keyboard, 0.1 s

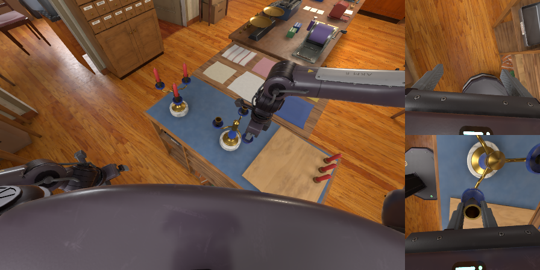R 204 543 306, 0 100 0, 48 0 88, 29. L -377 613 144, -16 95 26, 86 0 51, 110. Base. Camera 1536, 0 88 48, 100 0 0

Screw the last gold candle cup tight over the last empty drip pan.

R> f3 x6
